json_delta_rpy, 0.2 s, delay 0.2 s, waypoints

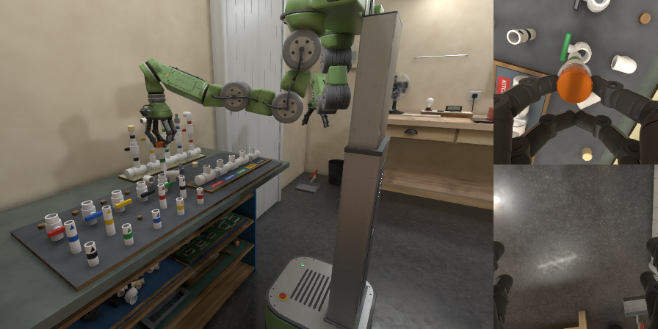R 261 -542 164, 0 -1 -100, 99 -16 0, 126, tips 18 -74 147, 18 74 147, -18 74 147, -18 -74 147. L 538 391 204, -2 0 -100, 97 26 -2, 23, tips 18 18 147, 18 -21 146, -18 -6 142, -18 6 142. Base. Camera -234 993 417, 52 -79 -31, -84 -54 -2

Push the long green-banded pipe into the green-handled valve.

{"right": {"position": {"x": 0.2, "y": 0.4, "z": 0.7}, "middle": {"middle_x": 0.0, "middle_y": -0.1, "middle_z": 0.0}}, "left": {"position": {"x": 10.6, "y": 2.1, "z": -16.0}, "rotation": {"roll": 0.0, "pitch": -1.3, "yaw": 0.0}, "grip": 0.06, "thumb": {"thumb_x": 0.0, "thumb_y": -19.1, "thumb_z": -8.4}, "index": {"index_x": 0.0, "index_y": 27.1, "index_z": -10.5}, "middle": {"middle_x": 0.0, "middle_y": 11.1, "middle_z": -5.2}, "ring": {"ring_x": 0.0, "ring_y": -10.2, "ring_z": -5.2}}, "base": {"forward": 0.0, "left": 0.1, "turn_left": 0.0}}
